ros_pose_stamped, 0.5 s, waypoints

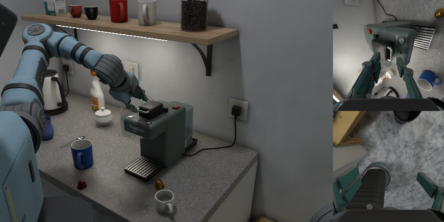R 552 -212 150, 0 0 -100, 0 -100 0, 120. L 329 480 301, 35 61 -71, -51 -51 -69, 37. Camera 274 -481 698, 14 90 -41, 99 -16 -1
right_pose: {position: {x: 0.5523, y: -0.2123, z: 0.1500}, orientation: {x: -1.000, y: 0.000, z: 0.000, w: 0.000}}
right_gripper: {position: 0.1199}
left_pose: {position: {x: 0.3289, y: 0.4804, z: 0.3006}, orientation: {x: -0.866, y: 0.323, z: -0.060, w: 0.376}}
left_gripper: {position: 0.0372}

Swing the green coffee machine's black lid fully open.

right_pose: {position: {x: 0.5524, y: -0.2121, z: 0.1492}, orientation: {x: -1.000, y: 0.000, z: 0.000, w: 0.000}}
right_gripper: {position: 0.1200}
left_pose: {position: {x: 0.3401, y: 0.4992, z: 0.2788}, orientation: {x: -0.867, y: 0.317, z: -0.063, w: 0.380}}
